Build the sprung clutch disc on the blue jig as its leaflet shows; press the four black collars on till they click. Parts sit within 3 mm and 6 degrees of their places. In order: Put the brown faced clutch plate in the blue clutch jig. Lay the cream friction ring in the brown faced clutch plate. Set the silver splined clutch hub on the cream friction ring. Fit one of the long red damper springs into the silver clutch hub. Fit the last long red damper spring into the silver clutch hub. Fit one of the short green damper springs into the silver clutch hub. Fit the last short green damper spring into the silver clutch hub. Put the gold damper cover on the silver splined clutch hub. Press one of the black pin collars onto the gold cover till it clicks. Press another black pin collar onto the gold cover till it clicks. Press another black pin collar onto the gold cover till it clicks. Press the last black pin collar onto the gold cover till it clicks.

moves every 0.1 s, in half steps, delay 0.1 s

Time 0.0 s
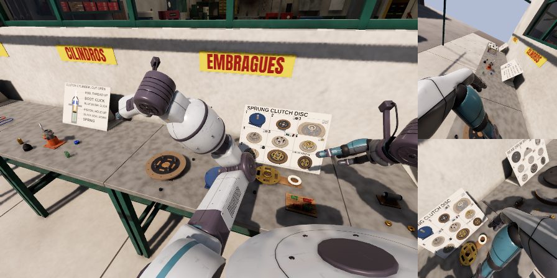C535 R597607372442564551582544537119t521487652i530630654m506630655e673629273 L439579408508561579599485501119t521513652i530370654m506370654e524634389

hold
R500494500e495504506 L500494500e512486495
R498480498e486506517 L498482498e532462483
R498462498e480500522 L498464496e547436474
R498446498e476490526 L500448496e547420470
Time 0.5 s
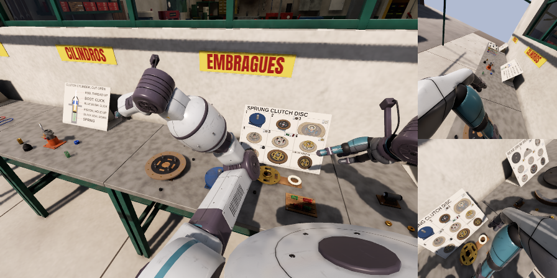C535 R597604372442564551582544537119t521487652i530630654m506630655e672630274 L439576408509561579599485501119t521513652i530370654m506370654e527631387

R500444498e476482524 L500442498e541420472
R500448500e478478518 L500446500e530430475
R500452502e481476514 L500452502e526438476
R500454502e481476514 L500454502e526438476
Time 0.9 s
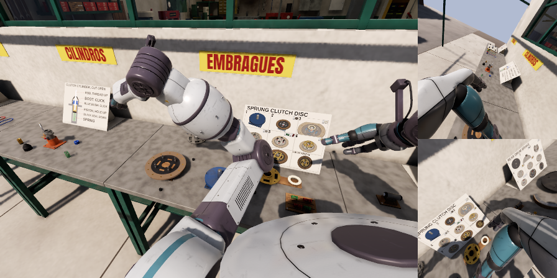C535 R597593372442564551582544537119t521487652i530630654m506630655e667626279 L439565407509561579599485500119t521514652i530370654m506370654e535614382

R500456502e481478514 L502456502e526440476
R500466500e481488512 L502464500e526450476
R500482502e479502512 L504480502e524464476
R502498502e483512509 Le518482484
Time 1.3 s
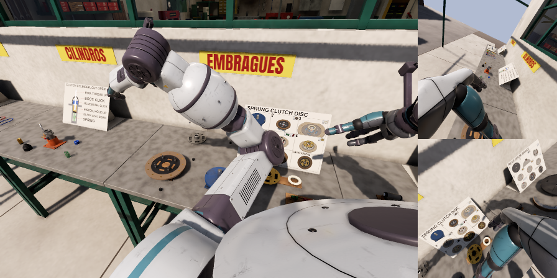C535 R597585372442564551582544537119t521487652i530630654m506630655e663622282 L439557408509561579599485501119t521514652i530370654m506370654e540602377

hold
hold
hold
hold
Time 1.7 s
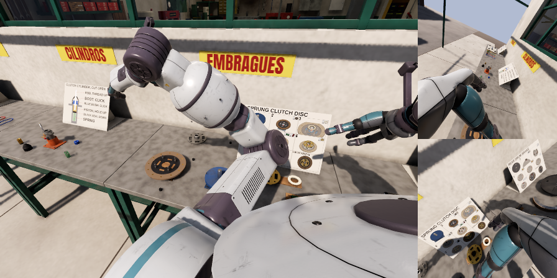C535 R597585373442564551582544537119t521487652i530630654m506630655e661624283 L439557408508561579599485501119t521514652i530370654m506370654e542600375

hold
B499503502
B497507506
B495513511
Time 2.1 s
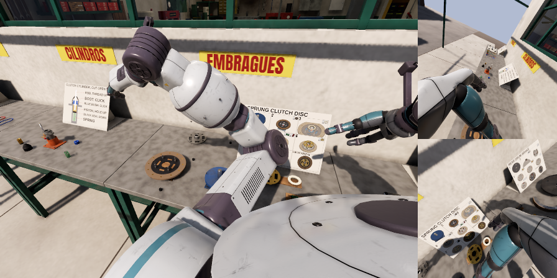C535 R597585373442564551582544537119t521487652i530630654m506630655e661624283 L439557408508561579599486501119t521514652i530370654m506370654e542600375

B493518515
L492502501 B491524519
B489528523
B487532526
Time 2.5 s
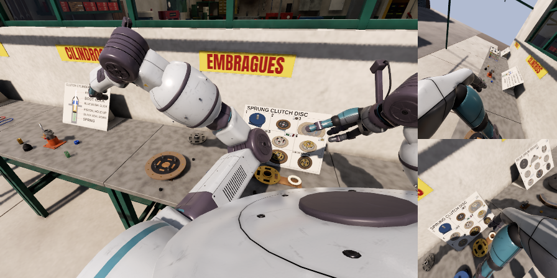C535 R582585378440564548580544541119t521487652i530630654m506630655e652624290 L422557406504561579599486506119t521514652i530370654m506370654e529600378

B485535529
B484537531
B484538532
B484539533
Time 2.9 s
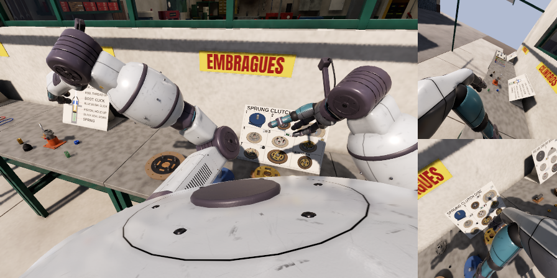C535 R554585386436564543576544547119t521487652i530630654m506630655e632624304 L393557401498561579598485514119t521514652i530370654m506370654e503600381

B484539533
B484538532
B485537530
B486534528
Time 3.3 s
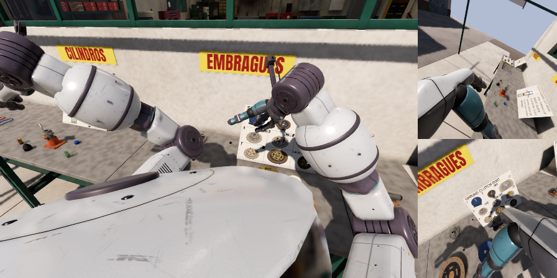C535 R523585393433564537572544554119t521487652i530630654m506630655e608624318 L361557393491561579596485522119t521514652i530370654m506370654e472600383

B488531526
B489527523
B491523519
B493518514
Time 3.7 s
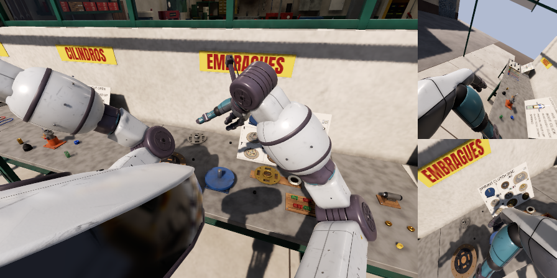C535 R498585395430564532568544559119t521487652i530630654m506630655e588624327 L337557384486561578595485529119t521514652i530370654m506370654e448600382

B495512510
B497507506
hold
hold
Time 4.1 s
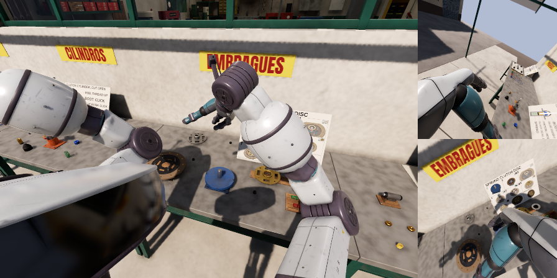C535 R489585396430564530566544561119t521487652i530630654m506630655e579624331 L328557380484561578594485531119t521514652i530370654m506370654e437600381

hold
hold
hold
hold
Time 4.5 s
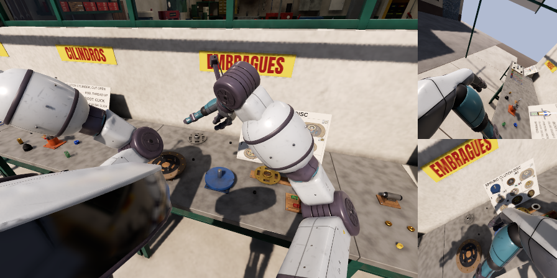C535 R490585396429564530566544561119t521487652i530630654m506630655e579624331 L329557381483561578594485532119t521514652i530370654m506370654e437600381

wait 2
E498500
E483500
E454500
E418500
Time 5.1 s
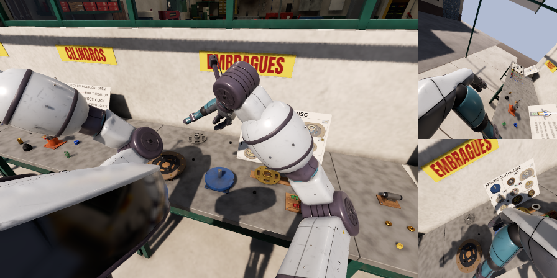C535 R490585396430564530566544561119t521487652i530630654m506630655e579624331 L329557381483561578594485532119t521514652i530370654m506370654e437600381

E386500
E366499
E361499
E373499
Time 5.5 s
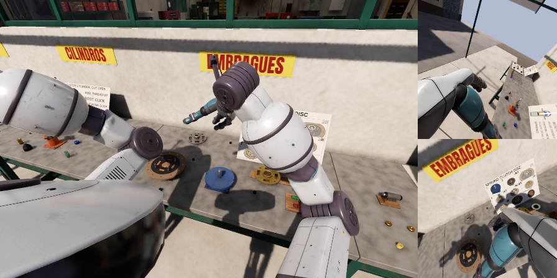C535 R490585396430564530566544561119t521487652i530630654m506630655e579624331 L329557381483561578594485532119t521514652i530370654m506370654e437600381

E400500
E437500
hold
hold
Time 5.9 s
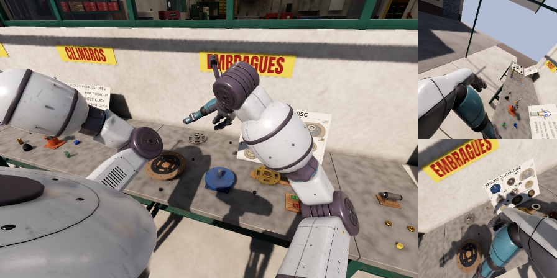C535 R490585396430564530566544561119t521487652i530630654m506630655e579624331 L329557381483561578594485532119t521514652i530370654m506370654e437600381

hold
hold
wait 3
Ri499500500m500492500
Ri496500500m500468494
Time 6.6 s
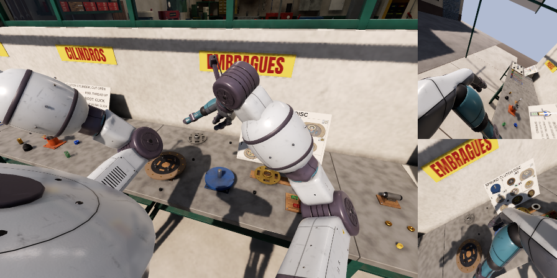C535 R490585396430564530566544561119t521487652i530630654m506630655e579624331 L329557381483561578594485532119t521514652i530370654m506370654e437600381

Ri493500499m501438471
Ri493500499m502435445
Rm502458451
hold
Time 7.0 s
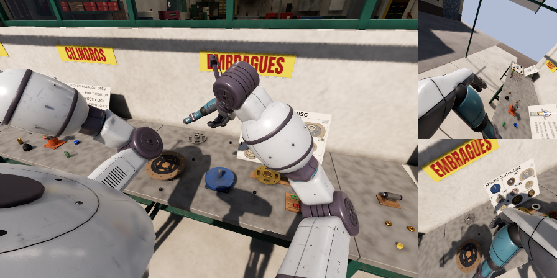C535 R490585396430564530566544561088t521486652i523629653m507561615e579624331 L329557381483561578594485532119t521514652i530370654m506370654e437600381

Rm501497491
Rm501499493
hold
Li499500500m500504500
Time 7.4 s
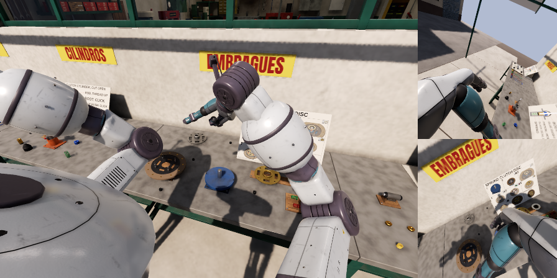C535 R490585396430564530566544561085t521486652i522629653m509554595e579624331 L329557381483561578594485532119t521514652i530370654m506370654e437600381

Li497500500m500529496
Li494500499m501562475
Li493500499m502565452
Lm502543447
